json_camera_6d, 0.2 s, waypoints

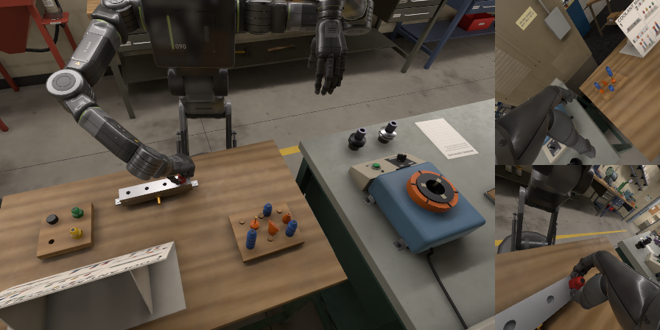R -224 41 904, -6 61 79, 58 -62 52, 21, tips 11 29 123, 25 61 124, 7 68 126, -10 43 56, -22 42 51. L 185 -241 738, -6 62 78, -7 -78 62, 96, tips 15 12 123, 21 -106 124, 4 -106 125, -13 -107 122, -28 -104 102. Base. Camera 1640, 6 -62 -78
{"right": {"position": [-0.224, 0.041, 0.904], "rotation": [-0.810, -0.491, 0.320, 0.583, -0.620, 0.525], "gripper": 0.021, "thumb": [0.011, 0.029, 0.123], "index": [0.025, 0.061, 0.124], "middle": [0.007, 0.068, 0.126], "ring": [-0.010, 0.043, 0.056], "little": [-0.022, 0.042, 0.051]}, "left": {"position": [0.185, -0.241, 0.738], "rotation": [-0.996, 0.018, -0.086, -0.067, -0.784, 0.616], "gripper": 0.096, "thumb": [0.015, 0.012, 0.123], "index": [0.021, -0.106, 0.124], "middle": [0.004, -0.106, 0.125], "ring": [-0.013, -0.107, 0.122], "little": [-0.028, -0.104, 0.102]}, "base": [0.000, 0.000, 0.000]}

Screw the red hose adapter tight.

{"right": {"position": [-0.219, 0.042, 0.902], "rotation": [-0.831, -0.463, 0.310, 0.554, -0.634, 0.539], "gripper": 0.024, "thumb": [0.011, 0.027, 0.123], "index": [0.025, 0.064, 0.124], "middle": [0.007, 0.070, 0.126], "ring": [-0.010, 0.043, 0.056], "little": [-0.021, 0.041, 0.051]}, "left": {"position": [0.186, -0.240, 0.738], "rotation": [-0.996, 0.017, -0.086, -0.067, -0.785, 0.616], "gripper": 0.096, "thumb": [0.015, 0.012, 0.123], "index": [0.021, -0.106, 0.124], "middle": [0.004, -0.106, 0.125], "ring": [-0.013, -0.107, 0.122], "little": [-0.028, -0.104, 0.102]}, "base": [0.000, 0.000, 0.000]}
